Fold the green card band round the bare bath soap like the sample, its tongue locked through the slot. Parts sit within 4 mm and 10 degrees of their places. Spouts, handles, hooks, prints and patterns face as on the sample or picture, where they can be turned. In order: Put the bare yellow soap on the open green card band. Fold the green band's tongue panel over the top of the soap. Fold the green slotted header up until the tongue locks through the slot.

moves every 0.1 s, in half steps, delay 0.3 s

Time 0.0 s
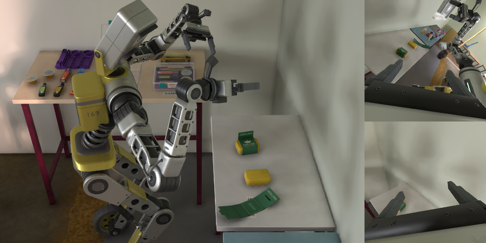C537 R545692550580529553560457432110e480742500 L515722662520541411415463464110e462755730

hold
B500500498
B501500492
B502500483
B503500475
R499500498 B503500467
R499500498 B504500460
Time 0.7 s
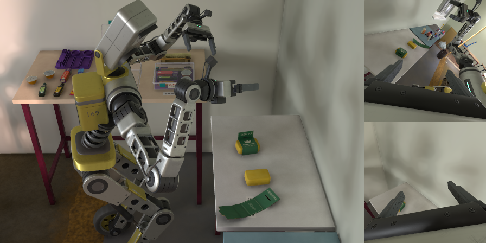C537 R544692548581529552559457431110e479742499 L516722661518541411414463466110e463755730

L500500497 B505500452
B505500446
B506499440
R499500499 B507499435
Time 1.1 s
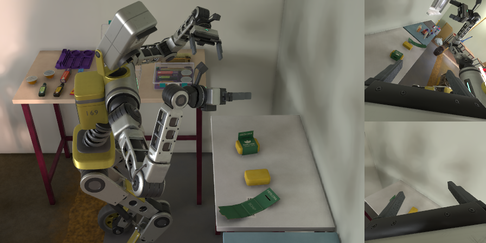C537 R537692535586529542551457425110e469742494 L522722651508541409411463475110e475755726

B507500430
B507500427
B507499424
B508499421
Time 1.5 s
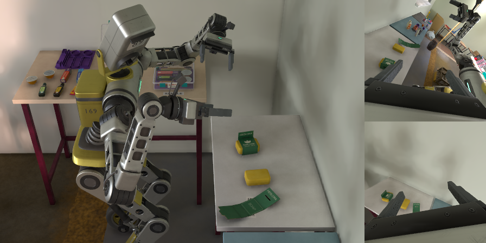C537 R522692515592529525536457417110e449742488 L529722631490541409408462493110e497755714

R498500499 B508499420
L500500500 B508500420
B508500420
B508500421
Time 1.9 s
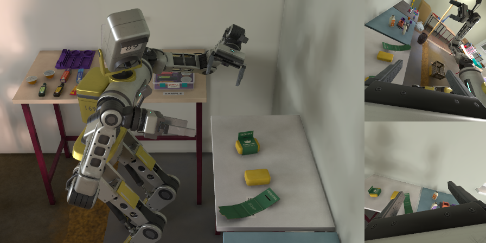C537 R498692495596529502515457411110e421742486 L533722605469541414409462515110e521755695

B508499423
B508499426
B507499430
B506500434
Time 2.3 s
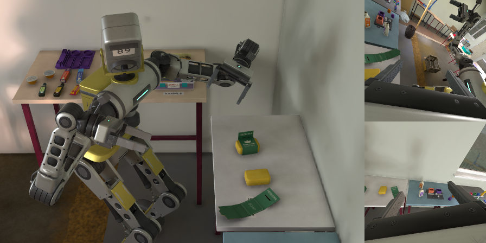C537 R469692480593529479493457410110e392742491 L530722579449541424415462537110e541755668

B506500439
R502500500 B506500445
B505500452
B504500459
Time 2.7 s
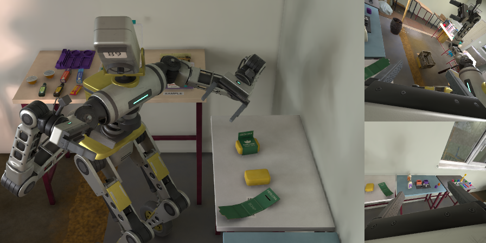C537 R442692474587529459474457413110e369742501 L523722557434541437425462554110e552755641

B503500466
R502500500 L502500502 B503500474
B502500482
L502500502 B501500491
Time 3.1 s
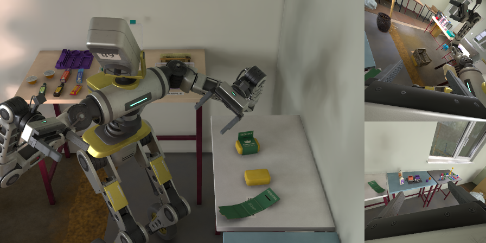C537 R424692473580529447462457418110e354742511 L515722544426541447433463564110e557755622

R502500500
hold
hold
hold
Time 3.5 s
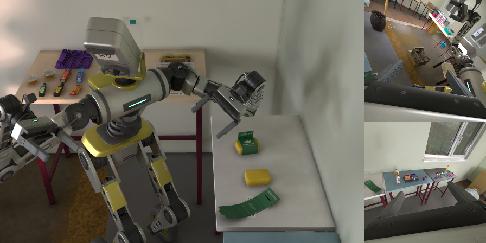C537 R418692473578529444458457420110e348742515 L513722540423541450436463567110e558755614

E501500
E512499
E536496
E566493
E597490
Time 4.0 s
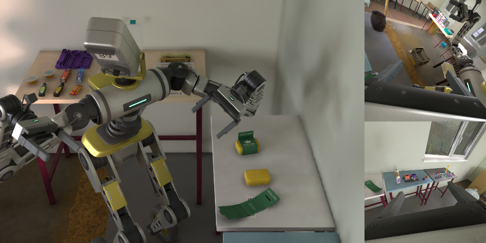C537 R418692473578529444458457420110e348742515 L513722540423541450436463567110e558755614

E624487
E643485
E654484
E655484
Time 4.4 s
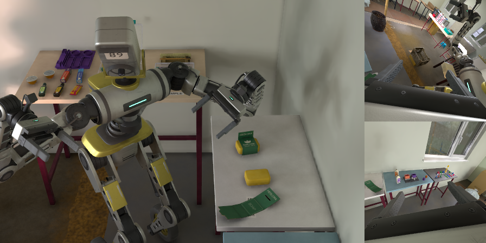C537 R418692473578529444458457420110e348742515 L513722540423541450436463567110e558755614

E647485
E630487
E606489
E575492
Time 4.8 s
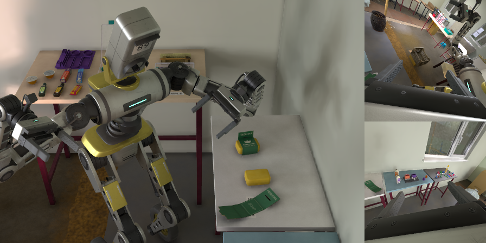C537 R418692473578529444458457420110e348742515 L513722540423541450436463567110e558755614

hold
hold
hold
hold
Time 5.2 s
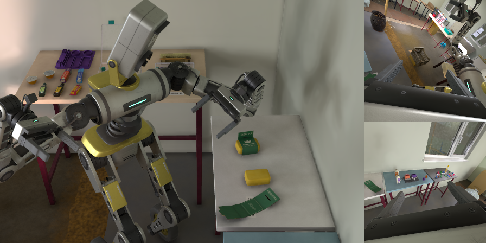C537 R418692473578529444458457420110e348742515 L513722540423541450436463567110e558755614

hold
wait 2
R519516506503496501500 L506508500504492499500
R540536511504492505500 L511516502506484500500
R559554517507486508500 L518522504509478501500
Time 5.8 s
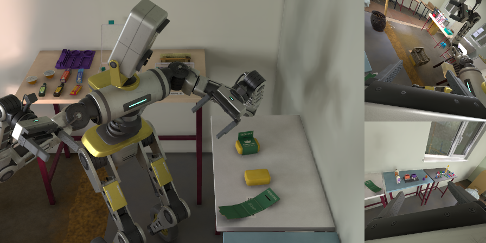C537 R418692473578529444458457420110e348742515 L513722540423541450436463567110e558755614

R571564522510484509500 L523526505513472500500
R578570523510482509500 L525530504515470499500
R581572525510480509500 L525530506515468499500
R581572525510480511500 L525530506515468499500
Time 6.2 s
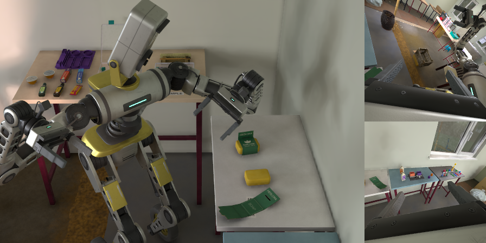C537 R428701476580534451466459415110e349744515 L516726541431544443428459556110e559755619

R581572525510482511500e516490484 L524530507515468499500
R581572525510482509500e547524464 L523530505515468499500
R581572525510480509500e564538459 L525528504515468499500
R579570525510480511500 L525528506515468499500
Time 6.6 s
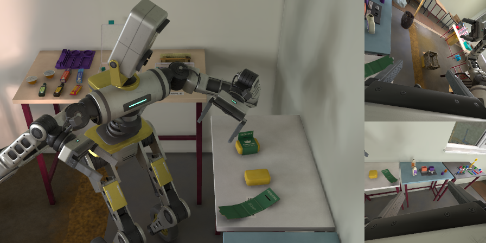C537 R446717481583544466482464409110e349742514 L521732542446551433417455532110e560755629

R579570525510482511500 L524528508515468499500
R579572525510482509500 L524528507515468499500
R578572523510482509500 L524526507515468499500
R578570523510482511500 L524528508515468499500
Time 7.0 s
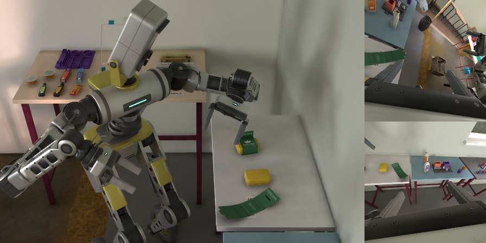C537 R464733487583553482498470404110e362749506 L527739543464560428412453505110e561753635

R578570523510482511500 L524528508515468499500
R576572524510482509500 L524528508515468499500
R576572524510482509500 L523528511515468499500
R578570523510482509500 L523528511515468499500
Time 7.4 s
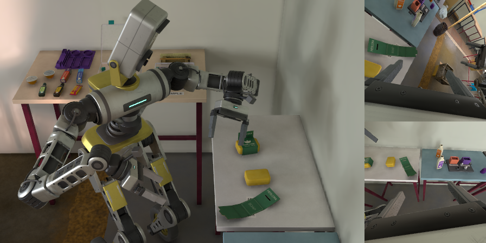C537 R482749492580561498514479403110e378757501 L532745545483568428414454478110e562751639

R579570525510482509500 L523528511515468499500
R576570524510482509500 L523528511515468499500
R576568522508484510460 L525528510515468499500
R571564522508484510460 L525528512515468499500
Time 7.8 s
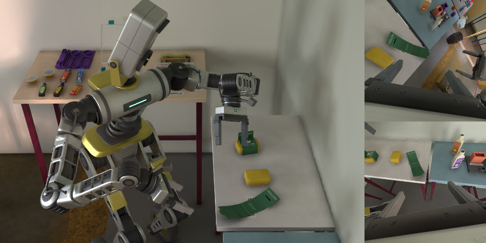C537 R500765497574566514529488405110e395763500 L537751547500575434422459452110e562749639

R564558520507486508460 L524530513515468499500
R545542514506490506460 L524530513516470498500
R528524507503494503460 L524532513516470498500
R514512504501498502470 L524532513515468499500
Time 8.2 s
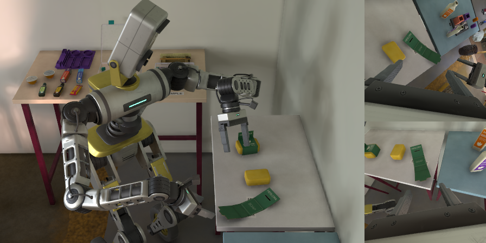C537 R516780502566570528542497409056e412766503 L543758550516582445437466430110e562749636

L523534511515468499500e501494485
L525536510515468499500e502488489
L525538510514468497500e502486489
L525540510515468499500e502488487
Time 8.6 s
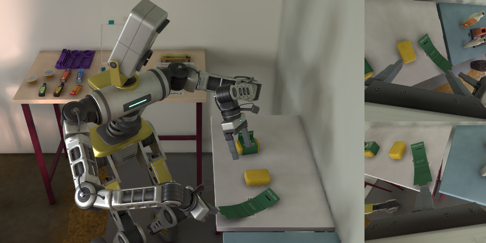C537 R522785504562571532546500411000e420766505 L548765553528588461456475414110e562750632

L524540508515468499500e500490483
L524540508515468499500e500490481
L522538509515468499500e500490481
L520536508513470500500e500490481
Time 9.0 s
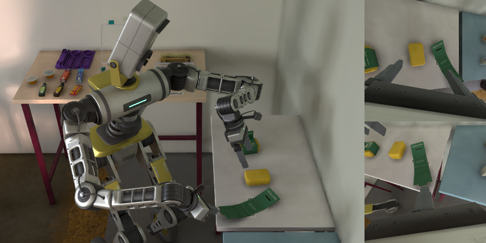C537 R522785504563571532546500411000e420767505 L554774555536591479479486403110e563747629

L520532508512474498500e500488483
L515524505508482499500e500488487
L508514504504488501500e499494492
L503506501e500494494
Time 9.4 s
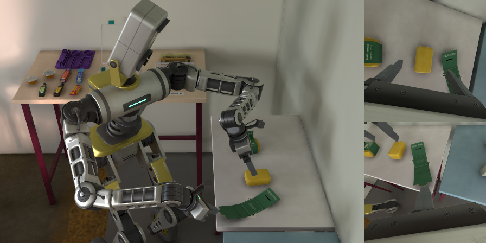C537 R522785504563571532546500411000e420766505 L559782557540592498502496400110e562745625

Le499500498
L500498500500500500500
hold
L500502500
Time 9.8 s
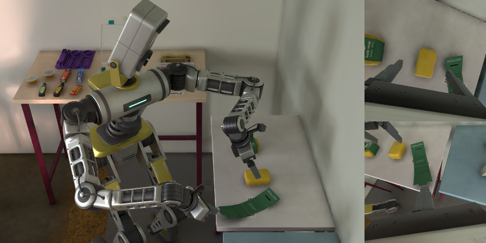C537 R522785504563571532546500411000e420767505 L560785557540592504510500401110e562743623

hold
hold
L503524497500502500488e501498504
L507548495e501498502
L516554497e500508506
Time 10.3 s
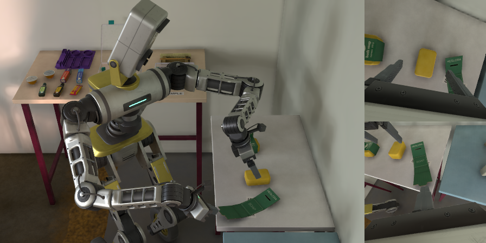C537 R522785504563571532546500411000e420766505 L560785557540592504510500401110e562743623

L519552500e498516507
L518542502e499510504
L511528502e499508504
L506512500e499508503
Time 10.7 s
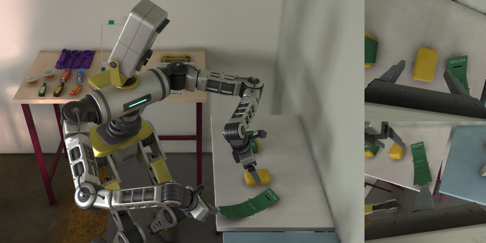C537 R522785504563571532546500411000e420766505 L562793557540592504509500400098e562744623

hold
hold
L498500501500500500460
L498500501500500500460
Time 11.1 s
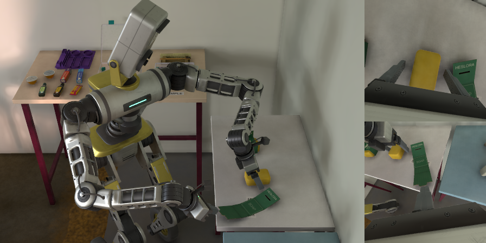C537 R522785504563571532546500411000e420766505 L565800557540592504510500400098e562746625

L500500500500500500460
L500500500500500500490
hold
hold
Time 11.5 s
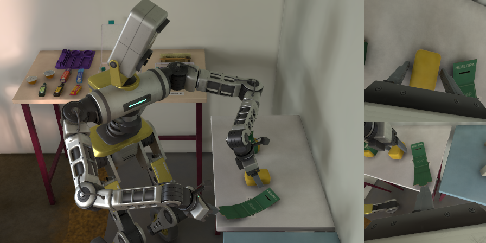C537 R522785504563571532546500411000e420766505 L565800557540592504510500400062e562746625

L500500500500500500494
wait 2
L499476496500504500500
L499452490500510500500
L497436484500514500500
L495434480500518500500
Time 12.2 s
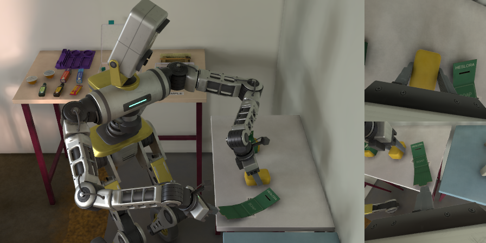C537 R522785504563571532546500411000e420766505 L565799557540592504509500400058e562746625

L493450473500526500500
L491472469500532500500
L493488467499534498500
L492496465499534498500
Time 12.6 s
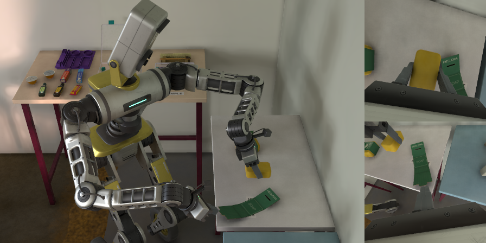C537 R522785504563571532546500411000e420766505 L564786553540592498496500400058e563741623

L492498465500534500500
L490498465500536500500
L491498467498536501500e500490494
L491498467498534501500
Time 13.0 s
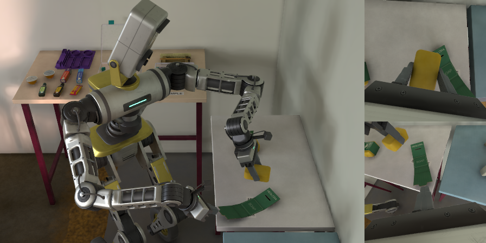C537 R522785504563571532546500411000e420766505 L562784546539591488471500404058e562740621

L491498467500534500500
L490498465500536500500
L488498466500536500500
L489498468500534500500
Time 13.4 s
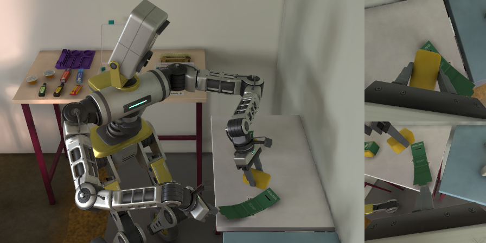C537 R522785504563571532546500411000e420767505 L560784538534592478446500416058e562739619

L489500468498534501500
L491506467498534501500
L491522469499530498500
L491534474499524498500
